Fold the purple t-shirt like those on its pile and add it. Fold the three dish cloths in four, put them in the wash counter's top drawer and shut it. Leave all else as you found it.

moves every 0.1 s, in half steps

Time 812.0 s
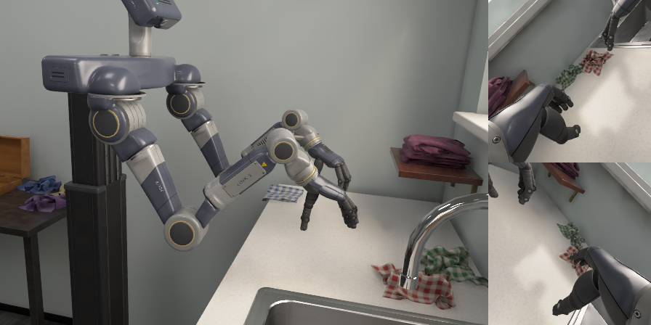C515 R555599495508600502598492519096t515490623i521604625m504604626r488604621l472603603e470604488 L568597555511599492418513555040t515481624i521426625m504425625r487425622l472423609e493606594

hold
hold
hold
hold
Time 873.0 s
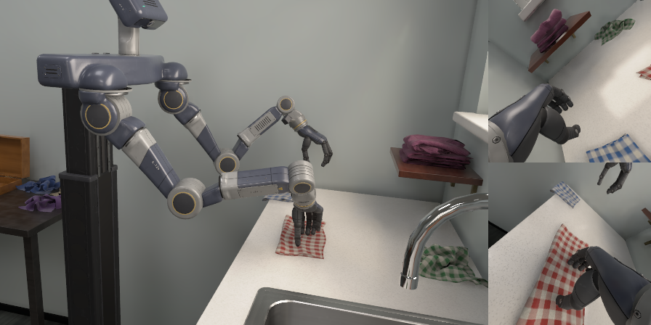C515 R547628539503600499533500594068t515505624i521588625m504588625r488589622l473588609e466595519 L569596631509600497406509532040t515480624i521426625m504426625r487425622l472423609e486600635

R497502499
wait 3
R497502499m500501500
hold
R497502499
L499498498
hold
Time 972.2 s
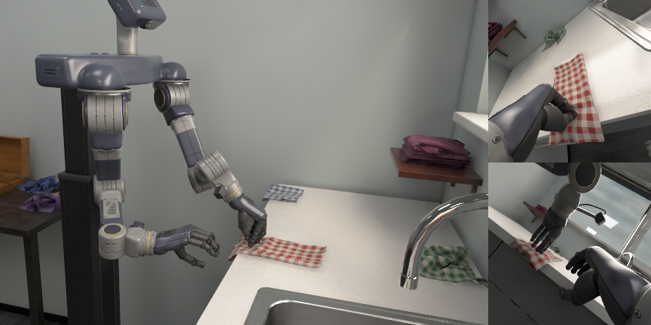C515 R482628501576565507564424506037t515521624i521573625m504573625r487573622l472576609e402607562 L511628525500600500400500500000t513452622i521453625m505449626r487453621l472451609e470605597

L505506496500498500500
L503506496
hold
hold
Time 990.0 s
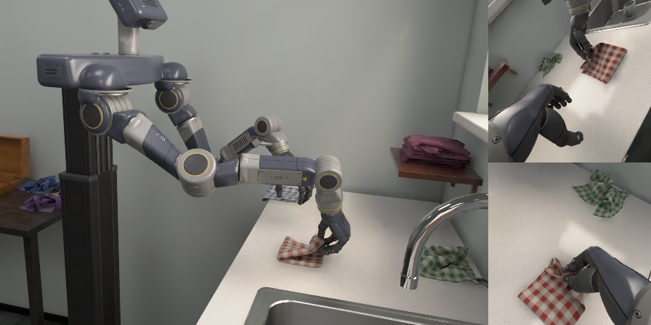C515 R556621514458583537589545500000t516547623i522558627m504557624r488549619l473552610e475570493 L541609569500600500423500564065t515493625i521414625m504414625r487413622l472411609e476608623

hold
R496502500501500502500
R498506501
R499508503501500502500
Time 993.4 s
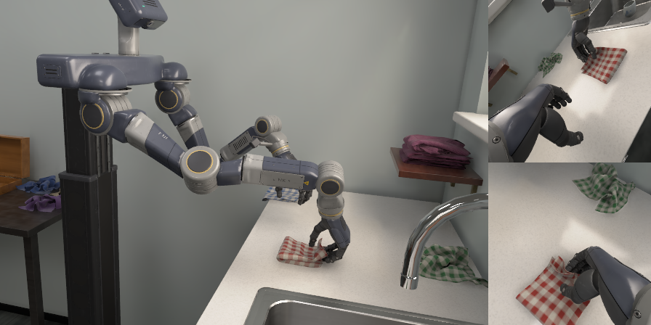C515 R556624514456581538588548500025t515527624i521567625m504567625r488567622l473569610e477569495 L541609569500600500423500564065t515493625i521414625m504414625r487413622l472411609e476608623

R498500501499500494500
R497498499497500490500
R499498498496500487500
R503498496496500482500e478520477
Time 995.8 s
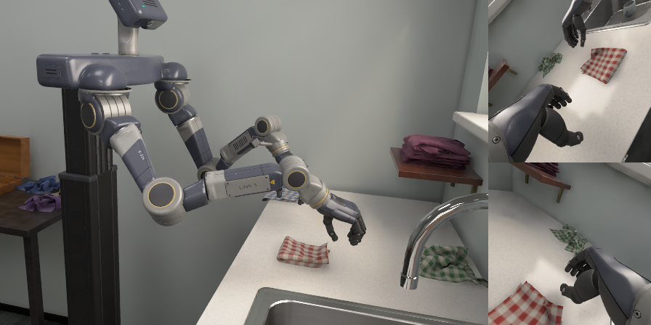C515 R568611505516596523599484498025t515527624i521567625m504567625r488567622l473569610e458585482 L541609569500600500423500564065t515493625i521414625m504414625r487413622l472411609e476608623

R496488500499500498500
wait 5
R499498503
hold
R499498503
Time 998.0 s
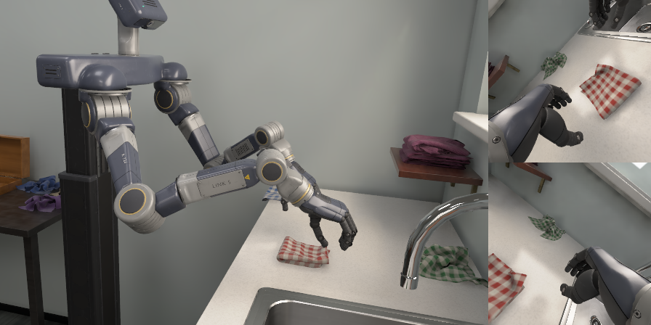C515 R556604479521597507598479493025t515527624i521567625m504567625r488567622l473569610e446586473 L545610543500600500410500543065t515493625i521414625m504414625r487413622l472411609e483601610

R474490457495504498500 L504508440500486500500
R475490459494504496500e478498486 L504510440498486501500
R476492460494504496500 L503512438497488499500
R475492463494504496500 L503516438499488498500
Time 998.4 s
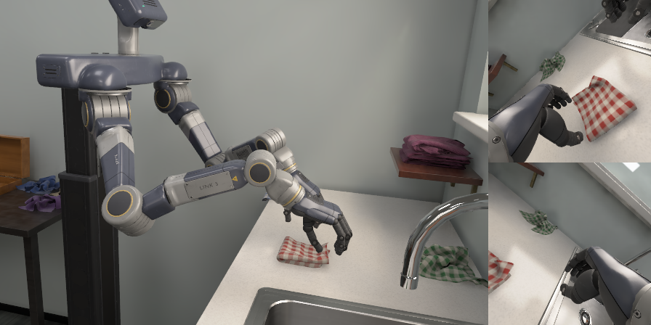C515 R551602469524597502597476490025t515527624i521567625m504567625r488567622l473569610e441587471 L546613529500600500406500534065t515493625i521414625m504414625r487413622l472411609e485596601

R477494467495502498500 L501518439500486500500
R480494472495502498500 L501516444500488500500
R482496477495504498500 L500514451499490498500
R487498486 L499510467499492498500
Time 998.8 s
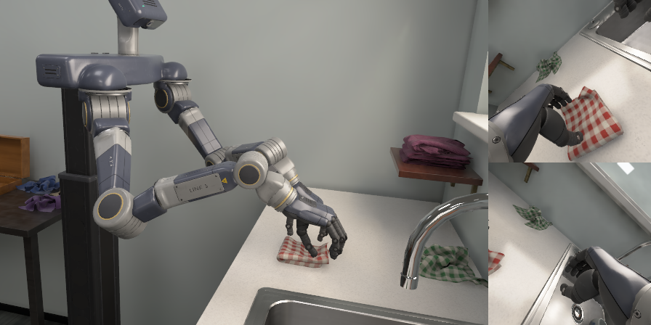C515 R547601462525597498596475489025t515527624i521567625m504567625r488567622l473569610e437588470 L546617517500600500403500526065t515493625i521414625m504414625r487413622l472411609e485590592

R492498493 L498506483
L499502494
hold
hold
hold
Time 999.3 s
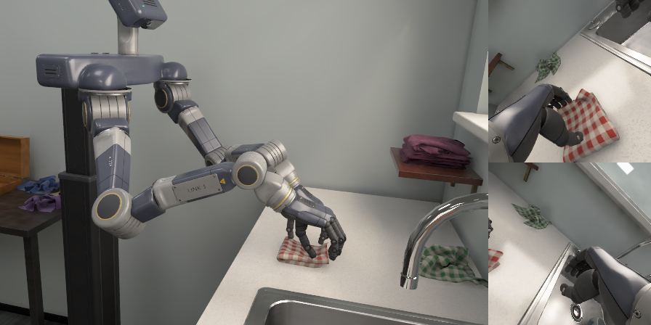C515 R546601461525597498596475489025t515527624i521567625m504567625r488567622l473569610e436588469 L547617515500600500403500525065t515493625i521414625m504414625r487413622l472411609e485588589

L496498502
hold
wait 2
L498498505
hold
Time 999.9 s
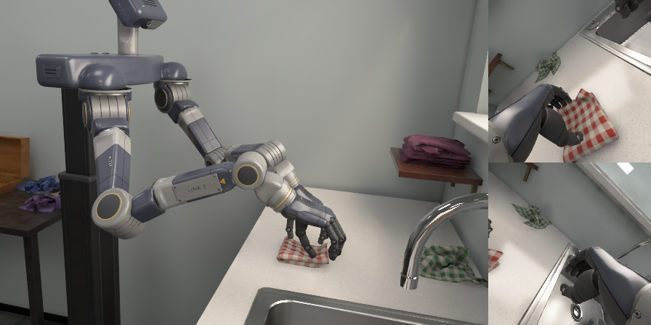C515 R546601461525597498596475489025t515527624i521567625m504567625r488567622l473569610e436588469 L546617515500600500403500525065t515493625i521414625m504414625r487413622l472411609e485589589

hold
hold
L498504501
L498512501
L499518503
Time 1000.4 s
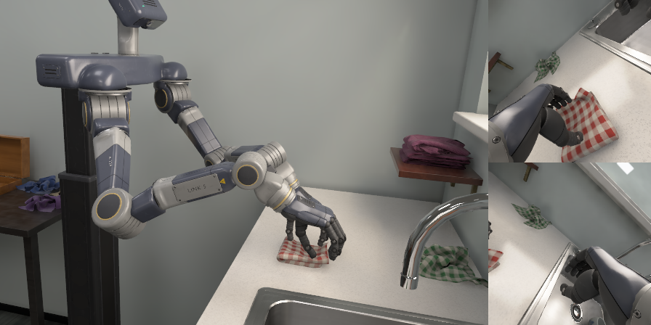C515 R546601461525597498596475489025t515527624i521567625m504567625r488567622l473569610e436588469 L546619515500600500403500525065t515493625i521414625m504414625r487413622l472411609e485589590

L499522503
L499524503
L499524503
L497520504
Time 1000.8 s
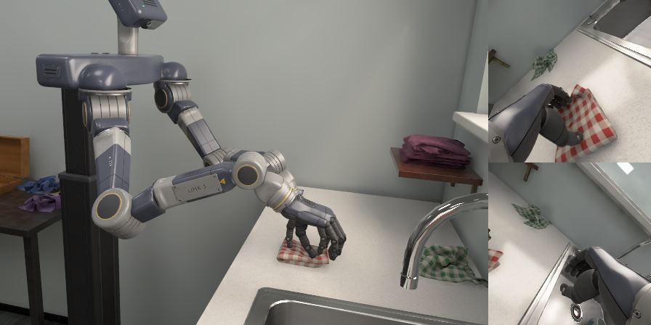C515 R546601461525597498596475489025t515527624i521567625m504567625r488567622l473569610e436588469 L547625515500600500403500525065t515493625i521414625m504414625r487413622l472411609e484590590

L496516502
hold
L499500503
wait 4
L499498503
hold
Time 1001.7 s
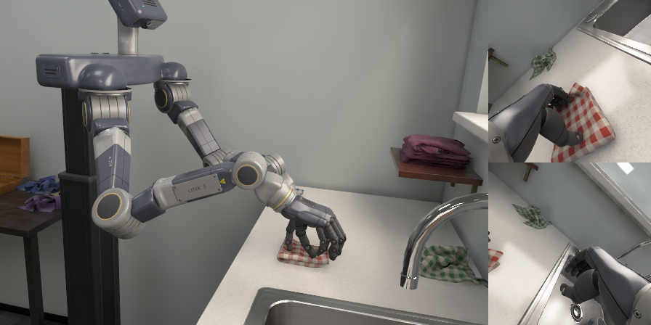C515 R546601461525597498596475489025t515527624i521567625m504567625r488567622l473569610e436588469 L547626515500600500403500525065t515493625i521414625m504414625r487413622l472411609e483591590

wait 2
L499500503
L499504503
L499504503
L497504504
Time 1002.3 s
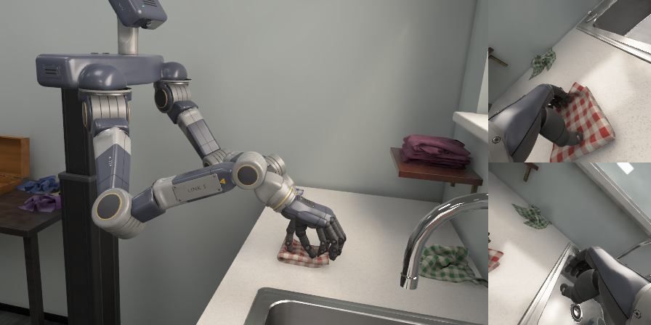C515 R546601461525597498596475489025t515527624i521567625m504567625r488567622l473569610e436588469 L547627515500600500403500525065t515493625i521414625m504414625r487413622l472411609e483591590

L497504504
L499506503
hold
L497504504
hold
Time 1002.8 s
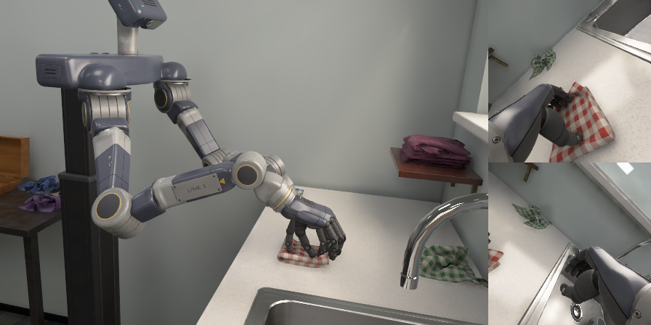C515 R546601462525597498596475489025t515527624i521567625m504567625r488567622l473569610e436588469 L547627515501600500403501525065t515493625i521414625m504414625r487413622l472411609e483591591

Lt500499500m500499501
hold
L498504505499498503500
L498506510
L496506515501500502500
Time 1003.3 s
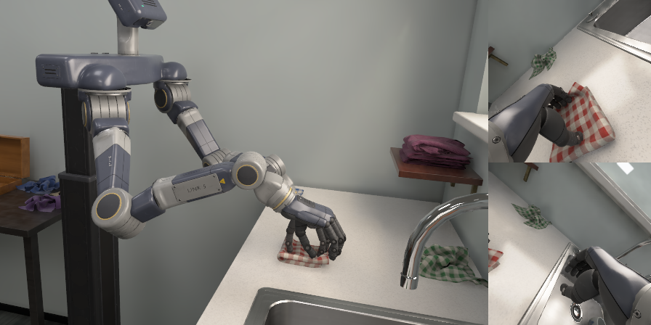C515 R546601461525597498596475489025t515527624i521567625m504567625r488567622l473569610e436588469 L547627516501600499403501524065t515493625i521413625m504414625r487413622l472411609e483592591

L495506522m500499500
L496506529i501500500
L497506535
L496506542
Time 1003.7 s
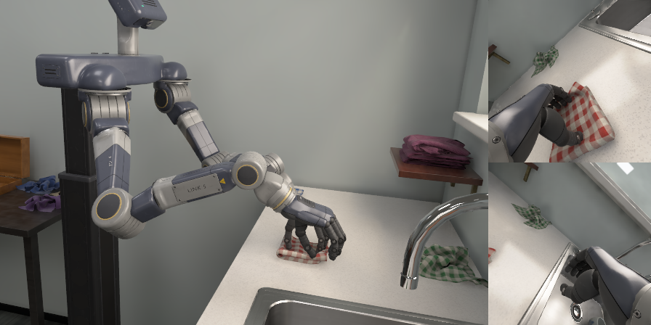C515 R546601461525597498596475489025t515527624i521567625m504567625r488567622l473569610e436588469 L546627521501600499403501525065t515493625i522413625m505413625r487413622l472411609e482595595

L494506547
L493508550m499500500
L492508553i499501501m499500501
L493508555i499501500
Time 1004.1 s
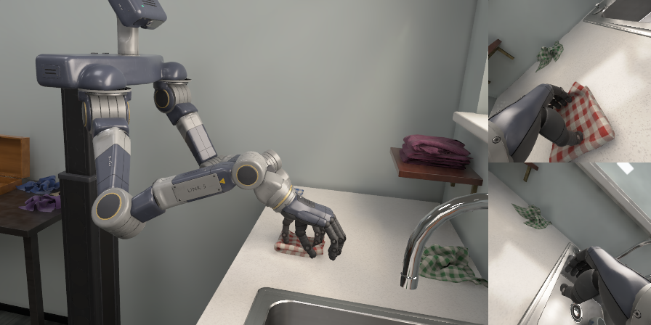C515 R546601461525597498596475489025t515527624i521567625m504567625r488567622l473569610e436588469 L545627531501600499403501525065t515493625i521413626m504413625r487413622l472411609e480600601

L494508556m499500501
L493508555
L493508555t500500499
L493508555m499501500
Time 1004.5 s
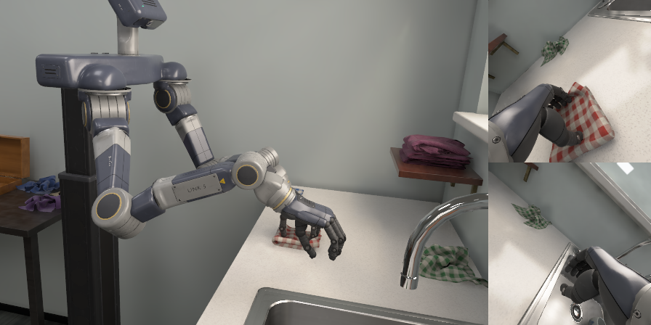C515 R546601461525597498596475489025t515527624i521567625m504567625r488567622l473569610e436588469 L544627541501600499403501525064t515492624i521413625m504413625r487413622l472411609e477605608

L493508555
L493508555t500501500
L493508555m500500501
L493508555503498505500
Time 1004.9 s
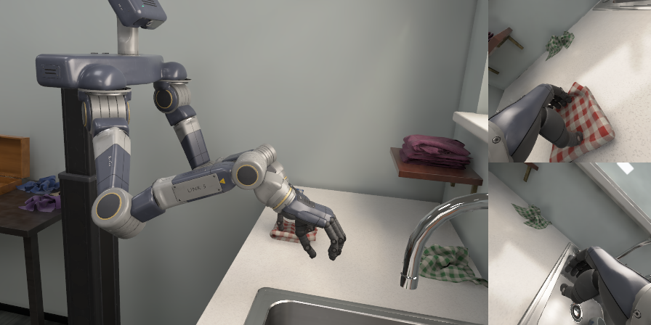C515 R546601461525597498596475489025t515527624i521567625m504567625r488567622l473569610e436588469 L544628552501600499403501525065t515493624i521414625m504413625r487413622l472411609e472609614

L493508555t500500501
L493508555
L493508555
L496508555
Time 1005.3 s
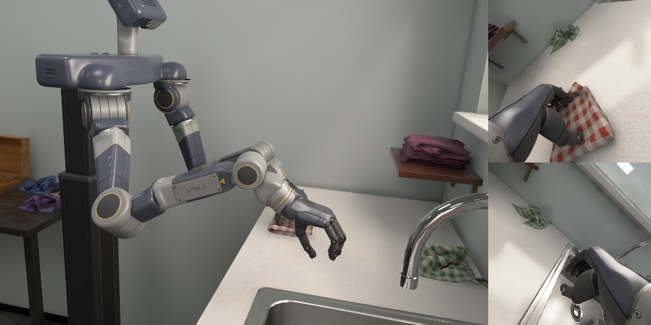C515 R546601461525597498596475489025t515527624i521567625m504567625r488567622l473569610e436588469 L543627562500600500403500524065t515493625i521414625m504413625r487413622l472411609e468611618

L496508555
L496508555
L496508555
L493508555
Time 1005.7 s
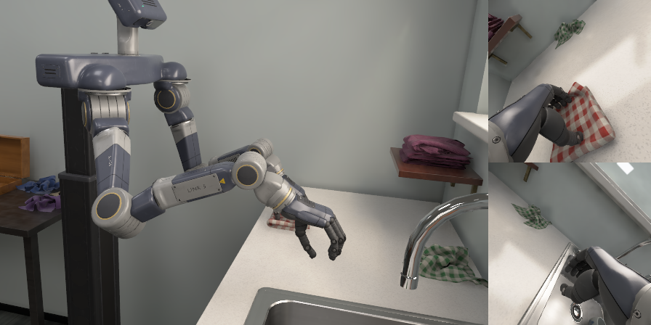C515 R546601461525597498596475489025t515527624i521567625m504567625r488567622l473569610e436588469 L542627573500600500403500524065t515493625i521414625m504413625r487413622l472411609e463613622

L493508555i501500501
L493508555
L491508554t499500499
L488508553i500498499r500503500l500502500
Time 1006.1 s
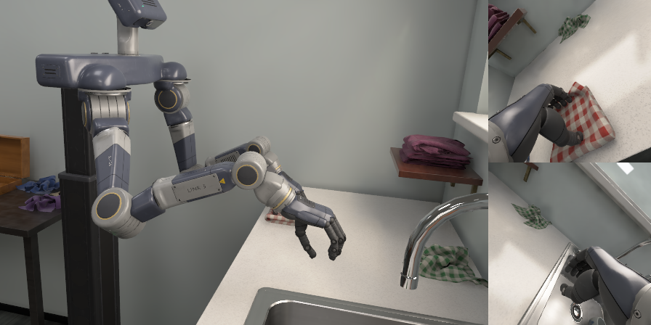C515 R546601461525597498596475489025t515527624i521567625m504567625r488567622l473569610e436588469 L541627583500600500403500524065t515493624i521413626m504413625r487413622l472411609e458615625

L487508551t500495500i500501500m500502500r500505500l500504500
L484508548t501489500i499505499m500505499r500505500l500505500
L482508545t501491500r500504500l500504500
L482508540t500495500i500504500m500504500r500504500l500503500
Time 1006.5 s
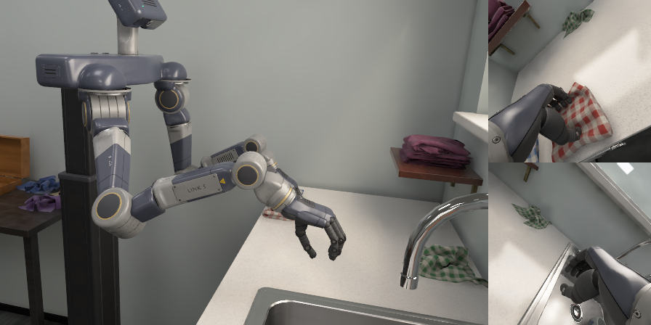C515 R546601461525597498596475489025t515527624i521567625m504567625r488567622l473569610e436588469 L538628592500600500403500524052t516484624i521416625m504417624r487419622l473417609e453616627

L481506534i500503500m500504501r500505500l500504500
L482506527r500505500l500504500
L486508520499500503500m500503500l500504500
L490508516i500502500r500502500l500503500
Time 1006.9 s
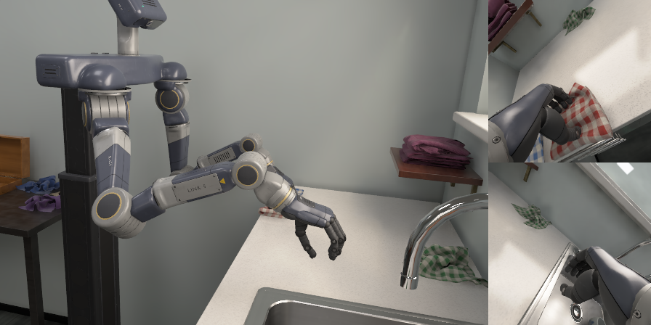C515 R546601461525597498596475489025t515527624i521567625m504567625r488567622l473569610e436588469 L535628597500600499403500524049t516483624i521418625m504420625r487424622l472422609e449617627

L493506512m500502500r500502500
Lt499501500
Ll500501500
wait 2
Lt500502500i500500501m500500501r500499500l500499500
Lt500507501i500495501m500494501r500492501l500495501
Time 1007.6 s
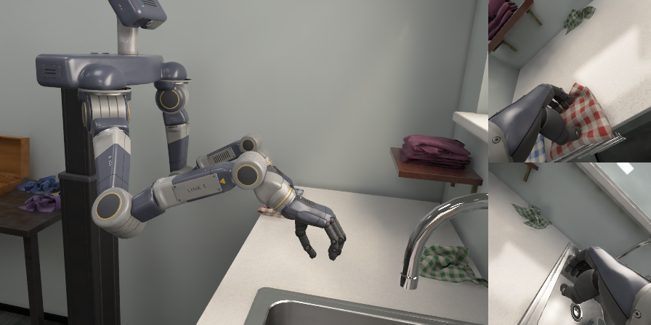C515 R546601461525597498596475489025t515527624i521567625m504567625r488567622l473569610e436588469 L535628597500600500403500524050t515484624i521419625m504421625r487426622l472424609e448617627

Lt500513500i500490500m499488500r500484500l500487500
Lt500513500i500489500m499487501r500484500l501486499
Lt500511499i500490499m500489500r500489499
Lt500507499i500493499m500492500l500495498
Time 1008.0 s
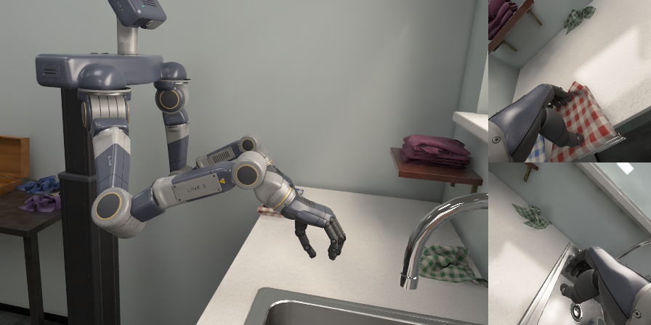C515 R546601462525597498596475489025t515527624i521567625m504567625r488567622l473569610e436588469 L535627598500600500403500524072t515497625i521409626m504410625r487408622l473409608e448617627

Lt500506499m500493500l499497499
Lm500493501
Lt500505500l500499500
Lt500505500m500493501
hold
Li500500501m500492500
Lt501505499i500501500
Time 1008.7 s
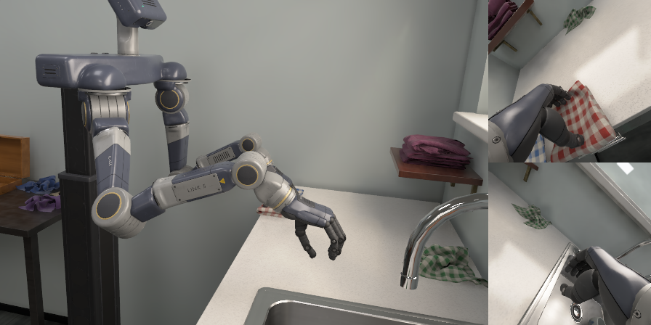C515 R546601462525597498596475489025t515527624i521567625m504567625r488567622l473569610e436588469 L535627598500600500403500524078t515499625i521405625m504408625r487406621l472406607e448617627

L497504504i500502500
Li500502500m500493501
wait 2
L496504502i500501501m499498501
Lt500497501i500503501m500499500r500504500l500503501
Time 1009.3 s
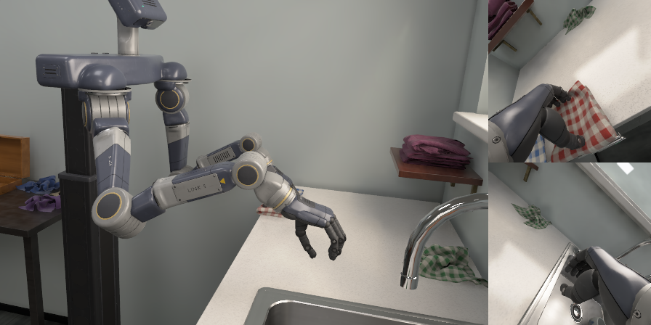C515 R546601462525597498596475489025t515527624i521567625m504567625r488567622l473569610e436588469 L535627598500600500403500524081t515500624i521406625m504403626r487406621l472406607e448617627

L498500501t500491501i500505501m500502500
L498492501501500502500t500485500i500508500m500504499
L498480501t501479499i500511500m500506500
L499466498500502500500t500485499m500506500r500502500l500502501
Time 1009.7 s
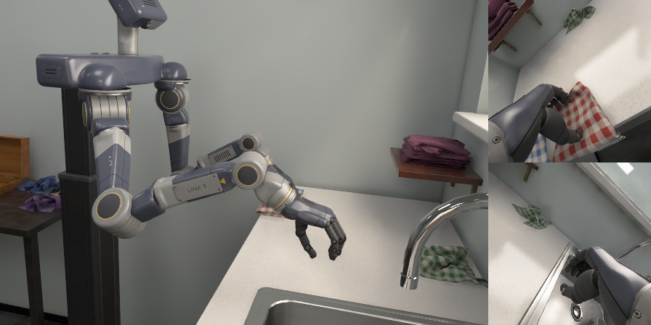C515 R546601462525597498596475489025t515527624i521567625m504567625r488567622l473569610e436588469 L535626598499600500403499524060t516485625i521415626m504407625r487410621l472409608e450617627

L500460496498504496500t499512500i500494499m500502500r500498500l500499500
L503460492498504492500t499520500i500490499m500499500r500496500l500497499
L505462487497506490500
L506464481497506490500
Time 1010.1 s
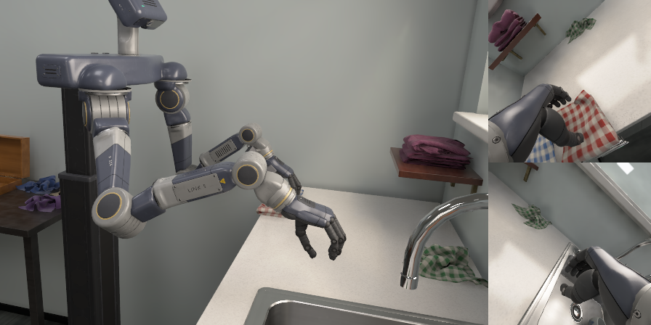C515 R546601462525597498596475489025t515527624i521567625m504567625r488567622l473569610e436588469 L536617595504600499404504528074t515497625i521409625m504408625r487407621l472407608e454616627

L510466475497506490500t500502500m500499500
L512470470497506490500
L511476472496506491500
L507484479496504493500
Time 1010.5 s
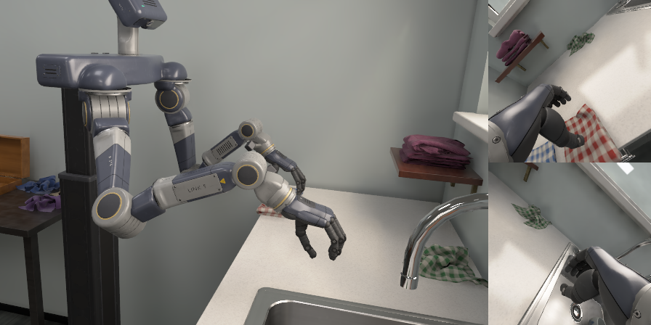C515 R546601462525597498596475489025t515527624i521567625m504567625r488567622l473569610e436588469 L539611589511599497406511532077t515499624i521408625m504407625r487407621l472406608e458615626

L505490487
L500494496499502498500
L498498501
hold
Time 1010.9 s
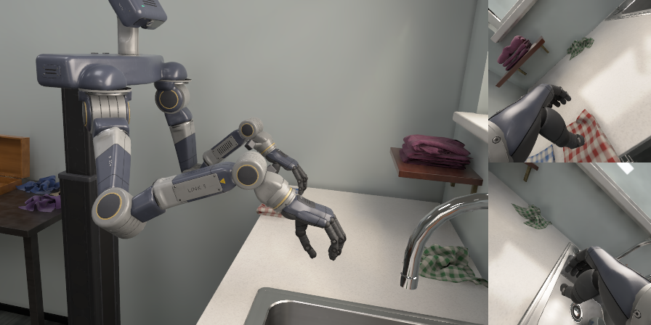C515 R546601462525597498596475489025t515527624i521567625m504567625r488567622l473569610e436588469 L540609587513599496407513533077t515499624i521408625m504407625r487407621l472406608e459615626

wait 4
L498502501
hold
hold
L499498503
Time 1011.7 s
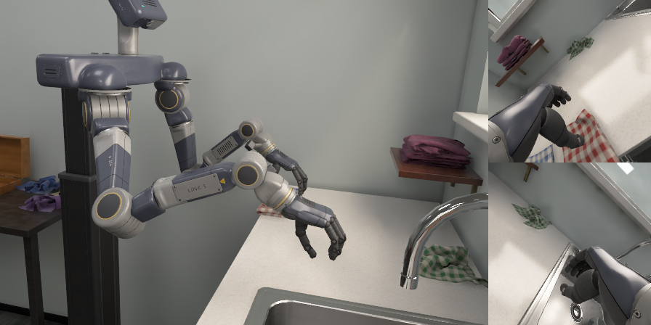C515 R546601462525597498596475489025t515527624i521567625m504567625r488567622l473569610e436588469 L540610587513599496407513533077t515499624i521408625m504407625r487407621l472406607e459615626

B501500500
B507500500
B518499500
R503500501 B531499500
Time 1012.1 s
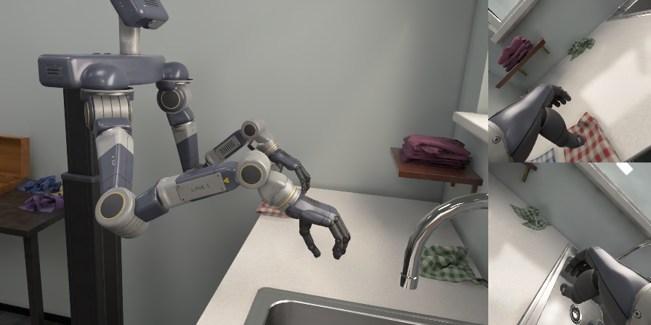C515 R550600461526597498596474489025t515527624i521567625m504567625r488567622l473569610e440588469 L544609586513599495407514533077t515499624i521408625m504407625r487407621l472406608e463615625

B541498500
B545498500
B544498500
B540499500
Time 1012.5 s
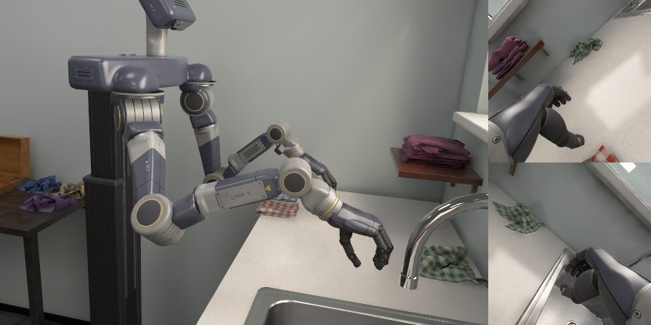C515 R571602454525597498596475489025t515527624i521567625m504567625r488567622l473569610e458588463 L564610580512599496406513533077t515499624i521408625m504407625r487407621l472406607e481615620

R489492505499500498500 B531499500
B518500500
hold
R490494503
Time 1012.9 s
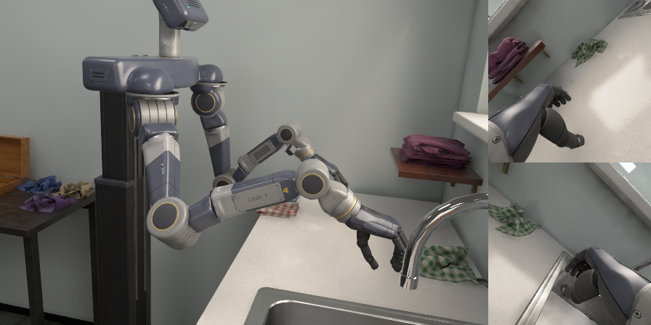C515 R577602453525597498596475489025t515527624i521567625m504567625r488567622l473569610e466588461 L570610578512599496407513533077t515499624i521408625m504407625r487407621l472406607e489615617

hold
hold
hold
hold
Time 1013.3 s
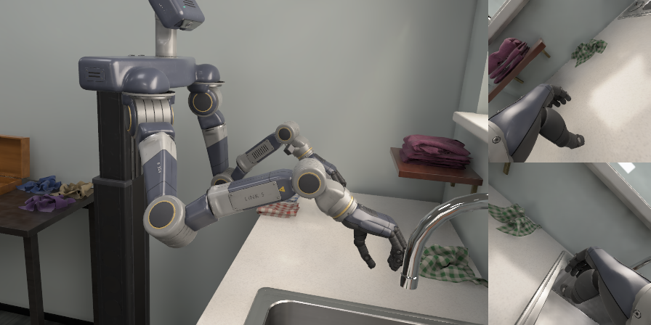C515 R576602453525597498596475489025t515527624i521567625m504567625r488567622l473569610e466588461 L570610578512599496407513533077t515499624i521408625m504407625r487407621l472406607e489615617

hold
hold
hold
hold
